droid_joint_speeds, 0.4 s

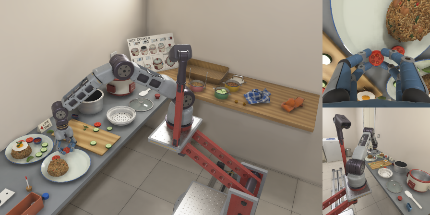R joints -50 51 76 0 53 -10, 702 522 49, -1 0 -100, 50 87 0, 20, tips 18 -18 146, 18 19 146, -18 18 147, -18 -19 146. Torso joints 436. Base. Camera -320 1442 1183, 37 -75 -55, -88 -47 4

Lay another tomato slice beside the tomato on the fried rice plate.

[-0.01, 0.13, -0.09, 0.00, -0.03, 0.00, 0.96, 0.000, 0.000, 0.000, 0.000, 0.000, 0.000, 0.000, 0.000, 0.000, 0.000, 0.000, 0.000, 0.000, 0.000, 0.000, 0.000]
